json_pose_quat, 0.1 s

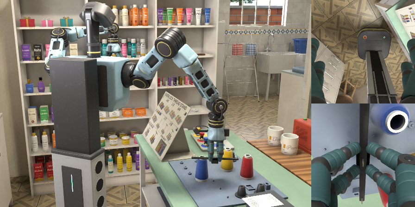R 23 -582 132, 0 -1 -100, 94 35 0, 4, tips 19 -10 130, 19 11 130, -19 10 131, -19 -11 131. L 472 147 418, 0 0 -100, 0 -100 0, 112, tips 19 66 131, 19 -66 131, -19 -66 131, -19 66 131. Base. Camera -1237 -873 672, 89 39 -24, 40 -92 -1
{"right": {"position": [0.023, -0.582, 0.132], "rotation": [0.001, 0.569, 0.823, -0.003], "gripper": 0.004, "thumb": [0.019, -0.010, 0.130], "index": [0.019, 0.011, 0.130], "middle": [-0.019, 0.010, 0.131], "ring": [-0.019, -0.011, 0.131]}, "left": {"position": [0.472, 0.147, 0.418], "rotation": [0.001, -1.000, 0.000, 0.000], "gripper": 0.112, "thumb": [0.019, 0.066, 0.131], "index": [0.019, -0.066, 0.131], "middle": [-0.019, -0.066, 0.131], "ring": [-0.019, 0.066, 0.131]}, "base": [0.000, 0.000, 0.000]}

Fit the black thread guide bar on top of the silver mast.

{"right": {"position": [0.081, -0.572, 0.155], "rotation": [0.000, 0.623, 0.782, 0.000], "gripper": 0.000, "thumb": [0.019, 0.002, 0.125], "index": [0.019, -0.007, 0.122], "middle": [-0.019, -0.010, 0.121], "ring": [-0.019, 0.007, 0.121]}, "left": {"position": [0.472, 0.146, 0.418], "rotation": [0.000, -1.000, 0.000, 0.001]}}
